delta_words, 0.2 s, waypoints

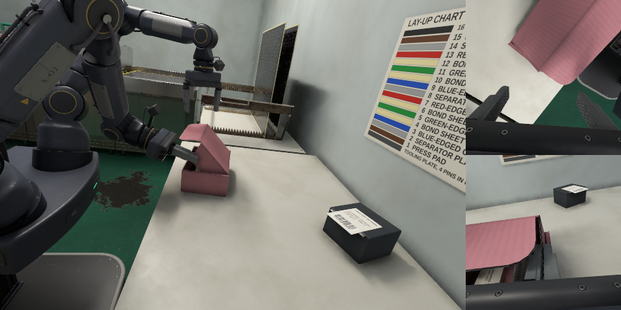R -72 284 643, 96 29 -3, -4 4 -100, 2. L -82 183 842, 5 100 -4, -84 2 -55, 101. Base. Camera 392, 5 37 93, 99 -14 0

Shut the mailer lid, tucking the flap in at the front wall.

R down 1 tipaway 0 open 1 L right 11 down 7 near 32 cw 15 tipleft 8 open 9 B500500500
